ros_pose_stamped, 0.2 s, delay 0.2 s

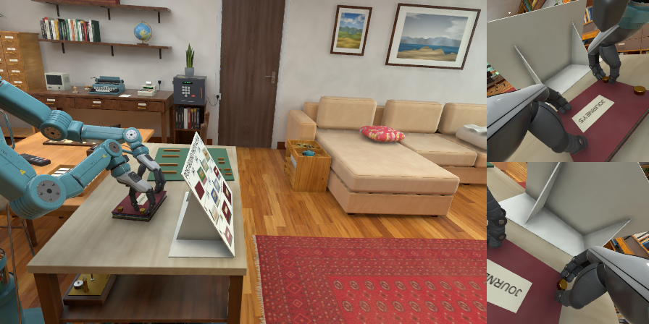R 493 -150 843, 0 -1 -100, 68 -73 0, 26, tips 15 26 124, 24 67 126, 7 67 126. L 552 -7 842, -21 -27 -94, -66 74 -6, 59, tips 18 -10 124, 21 -83 125, 5 -84 125. Base. Camera 293 -1109 1388, 49 79 -36, 86 -51 6
right_pose: {position: {x: 0.4934, y: -0.1504, z: 0.8429}, orientation: {x: 0.930, y: 0.368, z: -0.002, w: 0.003}}
right_gripper: {position: 0.0264}
right_thumb: {thumb_x: 0.0147, thumb_y: 0.0259, thumb_z: 0.1244}
right_index: {index_x: 0.0238, index_y: 0.0672, index_z: 0.1258}
right_middle: {middle_x: 0.0066, middle_y: 0.0673, middle_z: 0.1255}
left_pose: {position: {x: 0.5517, y: -0.0071, z: 0.8418}, orientation: {x: 0.346, y: -0.922, z: 0.091, w: 0.149}}
left_gripper: {position: 0.0586}
left_thumb: {thumb_x: 0.0182, thumb_y: -0.0103, thumb_z: 0.1240}
left_index: {index_x: 0.0212, index_y: -0.0834, index_z: 0.1255}
left_middle: {middle_x: 0.0051, middle_y: -0.0845, middle_z: 0.1252}
base: {forward: 0.0000, left: 0.0000, turn_left: 0.000}

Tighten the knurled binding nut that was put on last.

right_pose: {position: {x: 0.4946, y: -0.1504, z: 0.8418}, orientation: {x: 0.725, y: 0.689, z: -0.001, w: 0.002}}
right_gripper: {position: 0.0265}
right_thumb: {thumb_x: 0.0148, thumb_y: 0.0260, thumb_z: 0.1244}
right_index: {index_x: 0.0239, index_y: 0.0677, index_z: 0.1259}
right_middle: {middle_x: 0.0068, middle_y: 0.0675, middle_z: 0.1255}
left_pose: {position: {x: 0.5502, y: -0.0054, z: 0.8350}, orientation: {x: 0.346, y: -0.922, z: 0.088, w: 0.150}}
left_thumb: {thumb_x: 0.0153, thumb_y: -0.0100, thumb_z: 0.1241}
left_index: {index_x: 0.0211, index_y: -0.0836, index_z: 0.1255}
left_middle: {middle_x: 0.0045, middle_y: -0.0833, middle_z: 0.1249}
base: {forward: 0.0002, left: 0.0001, turn_left: 0.000}
